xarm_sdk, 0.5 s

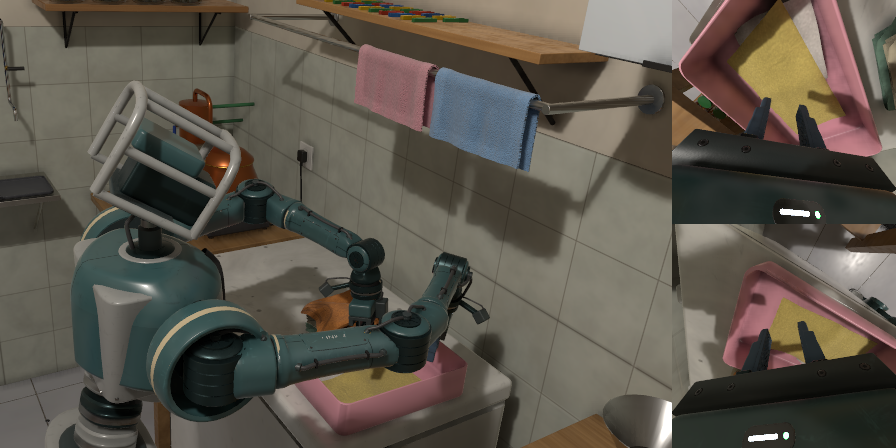R 610 -90 112, 3 13 -99, -76 -64 -11, 38. L 479 -27 115, 2 -14 -99, 74 66 -7, 36. Base. Camera -289 -1035 927, 51 77 -39, 85 -52 8
right.set_servo_cartesian([609.9, -89.6, 111.6, -173.6, 4.5, -49.2])
right.set_gripper_position(295)
left.set_servo_cartesian([479.0, -27.1, 115.1, -175.7, 6.6, 132.2])
left.set_gripper_position(281)
base.move(0.0, 0.0, 0.0)

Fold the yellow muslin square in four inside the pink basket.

right.set_servo_cartesian([605.7, -87.2, 107.9, -176.2, 4.4, -65.7])
right.set_gripper_position(299)
left.set_servo_cartesian([524.0, -8.5, 110.0, -176.5, 8.9, 114.6])
left.set_gripper_position(304)
